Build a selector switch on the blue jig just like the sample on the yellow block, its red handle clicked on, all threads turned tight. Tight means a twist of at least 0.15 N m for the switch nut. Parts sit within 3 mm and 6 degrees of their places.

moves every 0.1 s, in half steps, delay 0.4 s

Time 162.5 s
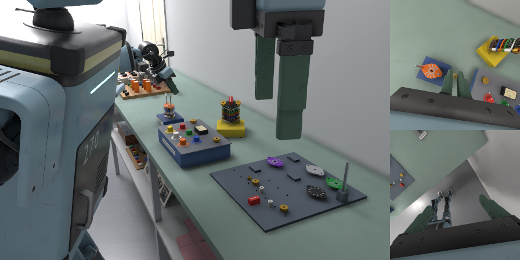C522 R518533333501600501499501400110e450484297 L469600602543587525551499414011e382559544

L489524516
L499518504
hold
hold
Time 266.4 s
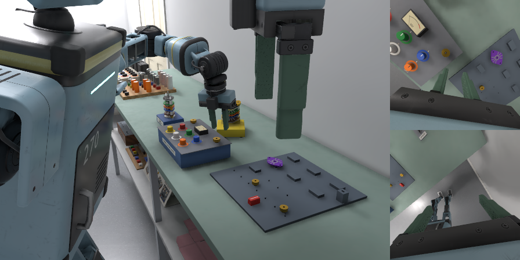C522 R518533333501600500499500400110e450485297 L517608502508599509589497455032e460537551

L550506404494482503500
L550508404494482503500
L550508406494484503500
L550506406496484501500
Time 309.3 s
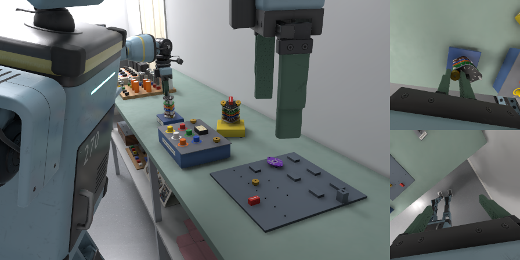C522 R518532333501600500499501400110e450485297 L458608618500600500515500401020e412548557

L502498500502596500500e498504498
L502498500502574500500
L502498498500550498500
L502498498500540498500
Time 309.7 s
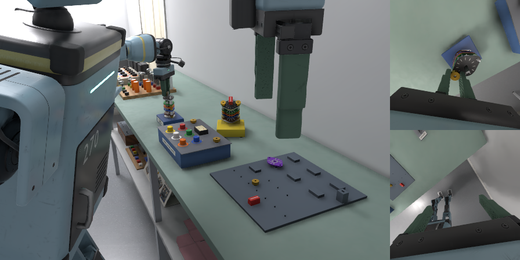C522 R518533333501600500499500400110e450484297 L458608618500600500443500418020e412548557

L502498498500536500500
L502498498500528500500
L502498498500520500500
L502498498500514500500
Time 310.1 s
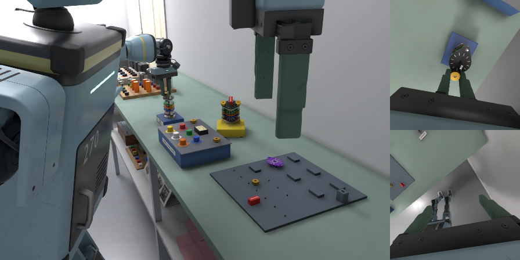C522 R518533333501600500499500400110e450484297 L458608618500600500413500451020e412549557

L502498498500512500500
L502498498500514498500
L502498498500514498500
L502498498500514500500
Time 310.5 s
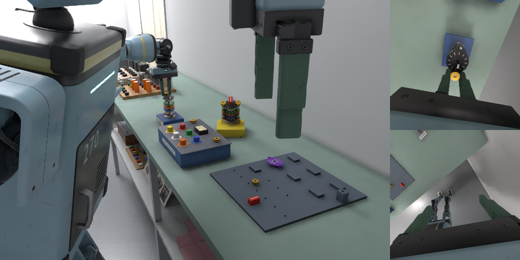C522 R518533333501600500499500400110e450484297 L458608618500600500406500466020e412548557

L502498498500514500500
L502498498500514500500
L502498498500512500500
L502498498500512500500
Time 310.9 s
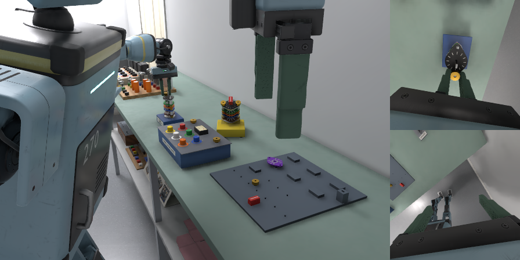C522 R518533333501600500499500400110e450484297 L458608618500600500403500475020e412548557

L500500500500498500500
hold
hold
hold
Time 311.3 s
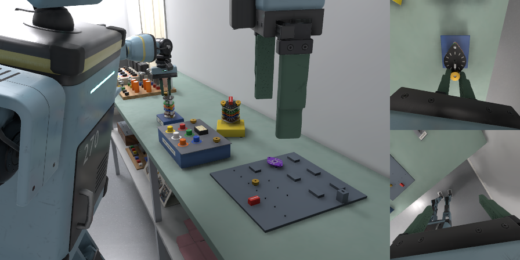C522 R518533333501600500499500400110e450484297 L458608618500600500401500484020e412548557

hold
L500500500500498500510
L500500500500498500506
hold
hold
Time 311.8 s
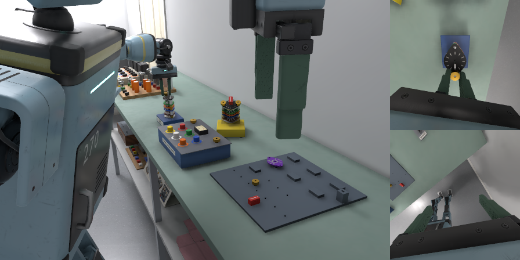C522 R518533333501600500499500400110e450484297 L458608618500600500402500482020e412548557

hold
hold
L500482500
L502464498500500500507
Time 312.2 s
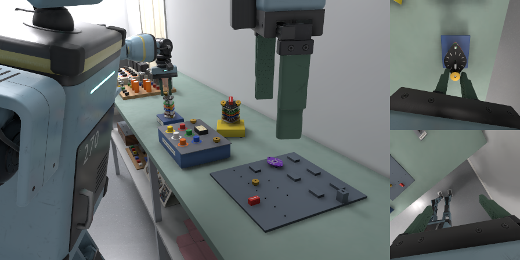C522 R518533333501600500499500400110e450484297 L458608618500600500402500481026e412548557

L506452487
L513452471500498500500
L528472444500492500500
L543496421500490500500e475510494
L551508409498490500500
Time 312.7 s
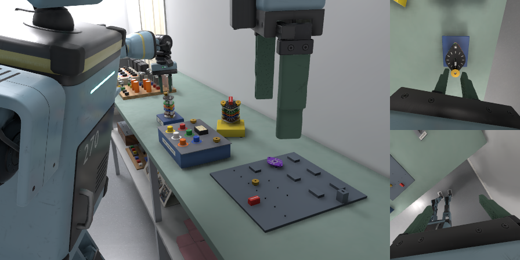C522 R518533333501600500499500400110e450484297 L459601617500600500402500481033e411547557

L552510405498488500500
L552510405498488500500
L550510406498490500500e504506501
L552510405500490500500
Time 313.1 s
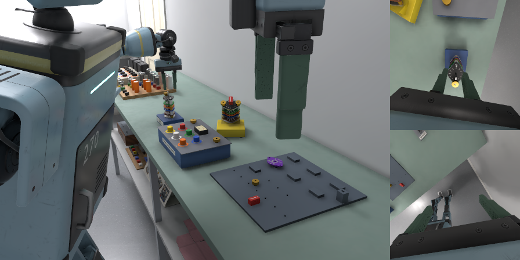C522 R518533333501600500499500400110e450485297 L467599601500600500403500475033e406548556

L552510407500490500500
L550510408498490500500
L550508408498488498500
L550510408498488498500
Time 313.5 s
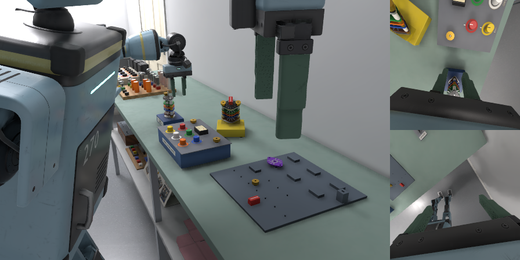C522 R518533333501600500499500400110e450484297 L479601580500600501406500466033e406548556

L550510408498490500500
L552508407500490500500
L552508407500488500500
L550508408500488500500
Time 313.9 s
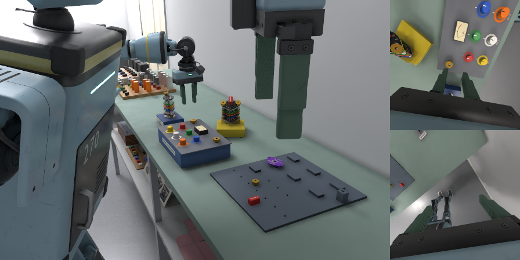C522 R518533333501600500499500400110e450484297 L490603560500600500409500458033e413547557

L550508408498490500500
L550508408498490500500
L551510409500488500500
L551510409500488500500e589496486
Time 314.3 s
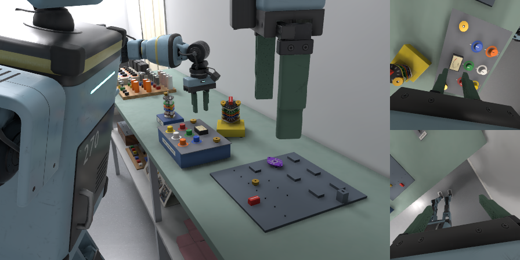C522 R518533333501600500499500400110e450484297 L501605539500600501413500451033e427546559

L550508408500490498500e590490480
L550506408500490498500
L550508408498488500500
L550508408498488500500
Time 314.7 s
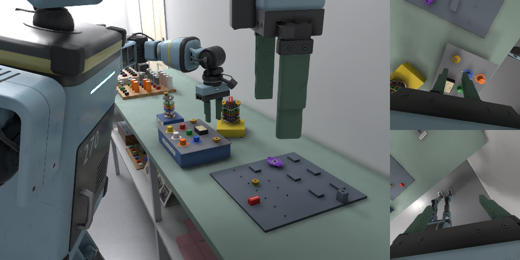C522 R518533333501600500499500400110e450484297 L512607518499600500417500444033e446546556

L550510408500490500500
L550510408500490500500
L551512409500490498500
L547526414500490498500e574506438
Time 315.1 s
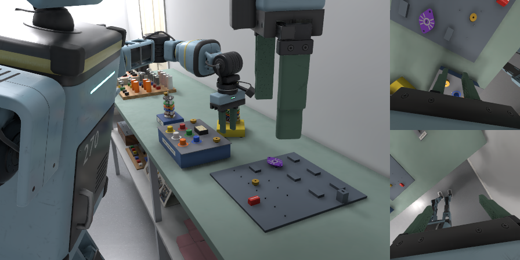C522 R518533333501600500499500400110e450484297 L523609498500600500422500437033e466545549

L543544423500492500500e564512440
L531562446500494500500
L517574470
L506562489500498498500
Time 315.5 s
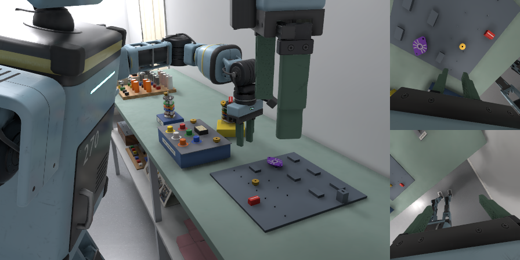C522 R518533333501600500499500400110e450484297 L534612477500600500428500431033e485546535

L502540498
L500520502
hold
hold
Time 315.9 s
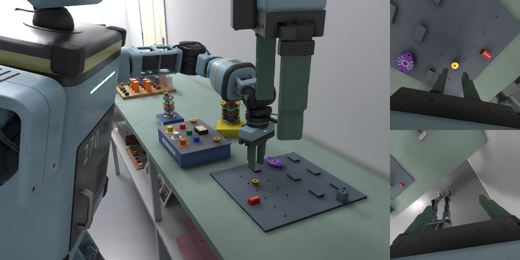C522 R518533333501600500499500400110e450484297 L538626469500600500430500429033e492553527

hold
L498510500
L498520502
L500530502
L500532502498500500500
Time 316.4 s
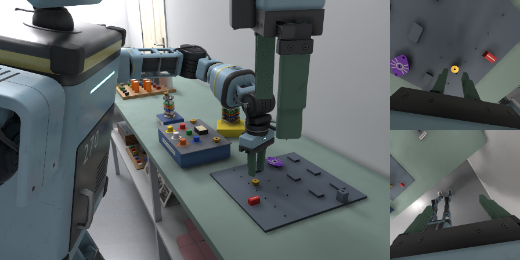C522 R518533333501600500499500400110e450484297 L538629469500600500430500429033e492554527

L500530500
L500522500
hold
L500504500
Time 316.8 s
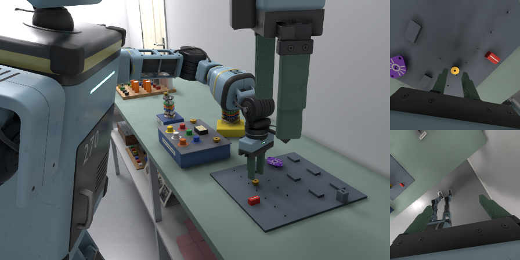C522 R518533333501600500499500400110e450484297 L538634469500600500430500429033e492557527

L500500500500500500480
hold
hold
hold
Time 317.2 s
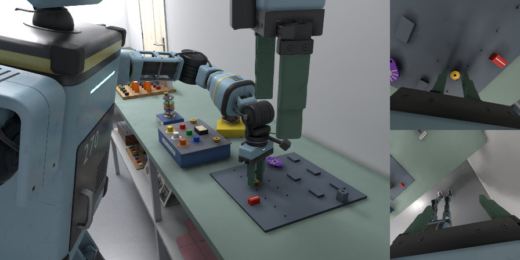C522 R518533333501600500499500400110e450484297 L538638469500600499430499429033e492558526

L500498500
L500490500
L500478500500498500504
L500466500
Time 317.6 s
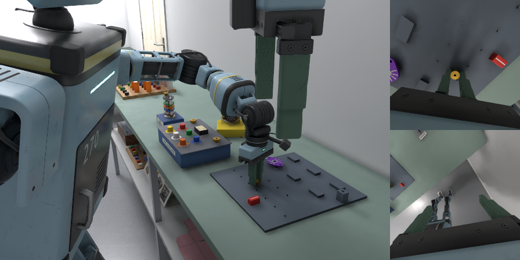C522 R518533333501600500499500400110e450484297 L538638470500600499430499429020e492558526

L500460500
L500466500
L500476500e500482502
L500488500
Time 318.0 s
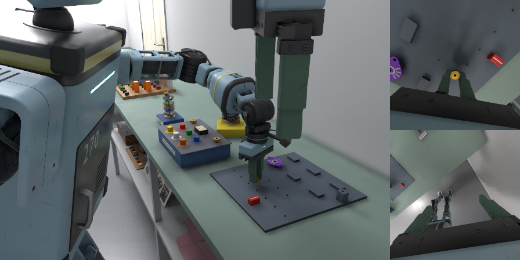C522 R518533333501600500499500400110e450484297 L538633469500600499430499428020e492556527

hold
hold
hold
L500484500
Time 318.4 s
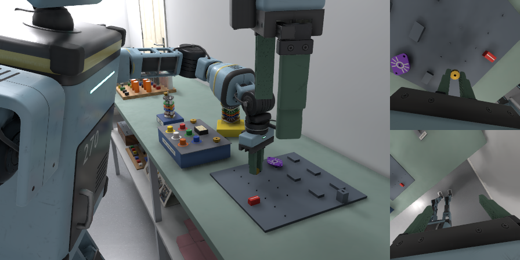C522 R518532333501600500499501400110e450484297 L538628469500600499431499428020e492553528

L498464502
L497442507
L491428516500496500500
L476428537500490500500
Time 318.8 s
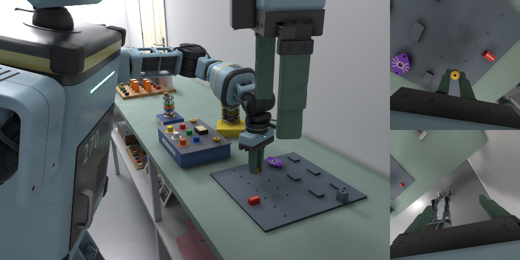C522 R518533333501600500499500400110e450484297 L538627469500600499430499428020e491553528

L464440559500484502500
L455462577500480502500
L448482585500476500500
L447490587500476500500
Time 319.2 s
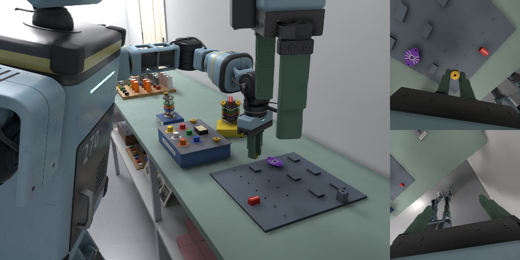C522 R518533333501600501499501400110e450484297 L536612474500600499433500426020e487547533

L449492587500476502500
L449492587500476502500
L449492587502476500500
L449492587502476500500
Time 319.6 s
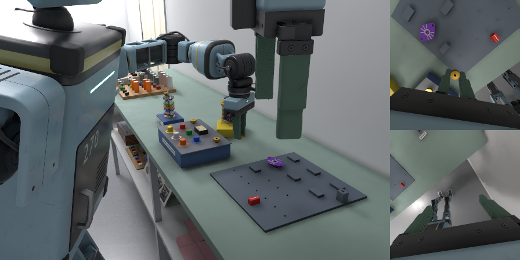C522 R518533333501600501499501400110e450484297 L525606492500600499447500415020e470545546

L449492587500476502500
L447492587500476502500
L447494587500476500500
L449492587500476500500
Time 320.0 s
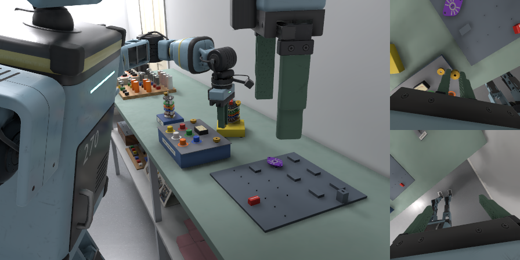C522 R518533333501600501499501400110e450484297 L514605511500600500464500407020e450545555

L449492587500476500500e420506504
L449492587500476500500e422512498
L449492587500476500500e432514494
L449490587500476502500e435508491
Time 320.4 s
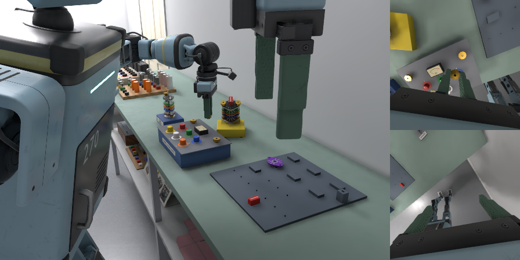C522 R518533333501600501499501400110e450484297 L502603531500600499482500402020e430546558

L449492587502476502500e441504490
L447494587502476502500
L451488588500476498500
L449494587500476500500
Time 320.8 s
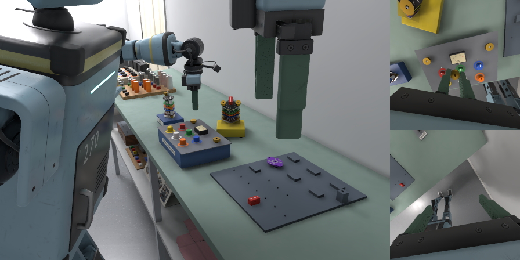C522 R518532333501600501499501400110e450484297 L491601550500600499500499400020e414548558

L449492587502476500500e472508491
L449492587502476502500
L447492587500476502500
L449492587500476500500
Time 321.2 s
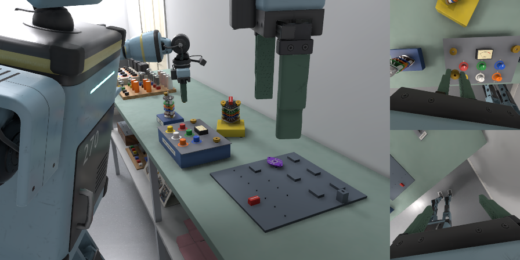C522 R518533333501600501499501400110e450484297 L479599570500600499519499402020e404548555

L450494584500476500500e496502499
L456504573502480500500
L466516559502484500500
L480526534
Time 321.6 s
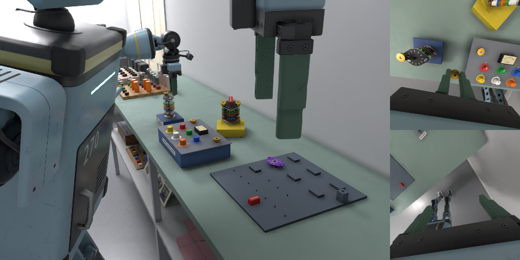C522 R518533333501600501499501400110e450485297 L468597590500600499537499407020e400548554

L496526511
L500516502
L500506500500498500500
hold
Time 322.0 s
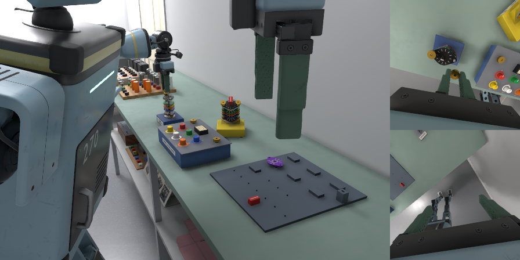C522 R518533333501600500499500400110e450484297 L460600602500600500548499412020e400549554

hold
hold
L504500501500490500500
L509502503500478500500
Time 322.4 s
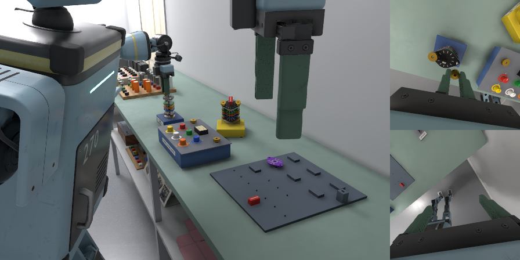C522 R518533333501600500499500400110e450484297 L460602603500600500548500412020e400549554

L511502504500472500500
L511502504500472500500e513508504
L511502504500474500500
L509502504500474500500
L509502504500474500500
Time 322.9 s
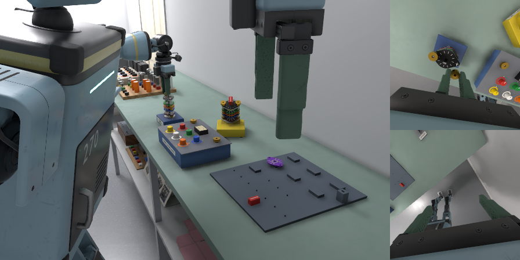C522 R518533333501600500499500400110e450484297 L461603603500600500558500418020e402548555

L509504504500476500500
L507506503500486500500
L502510502
L500510500500498500500
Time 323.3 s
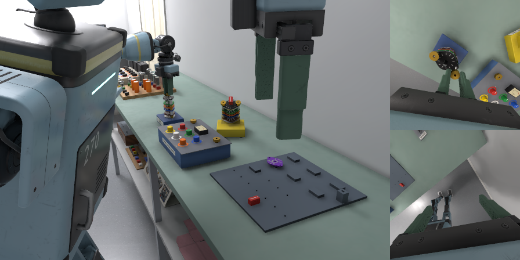C522 R518532333501600500499500400110e450485297 L463603604500600500573500432020e404549555

L500510500
L500512500
L500510500
L500500500
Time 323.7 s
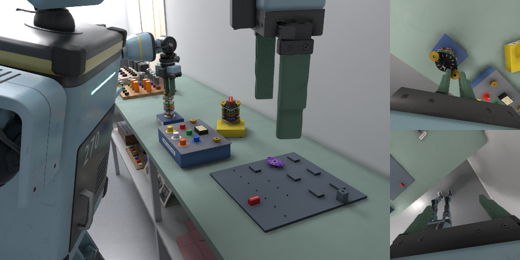C522 R518533333501600500499500400110e450485297 L464605604500600500579500439020e405549556

hold
hold
hold
hold
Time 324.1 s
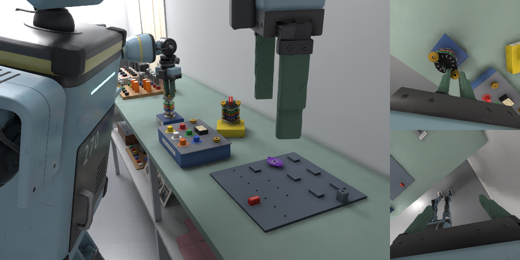C522 R518533333501600501499501400110e450485297 L464606604500600500580500439020e405549556

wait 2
L500502500500508500500
L500502500500546500500
L500502500500584500500
L500502500500600500500e500502500
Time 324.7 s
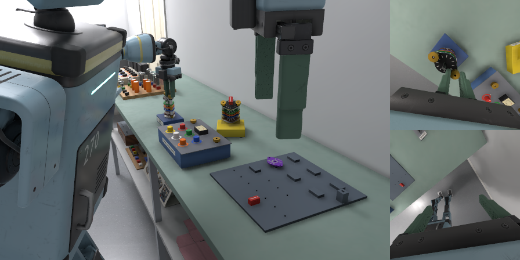C522 R518533333501600500499500400110e450485297 L464606604500600500580500439020e405549556

L500502500500604500500
L500502500500606500500
L500502500502606498500e498504498
L500502500502604498500
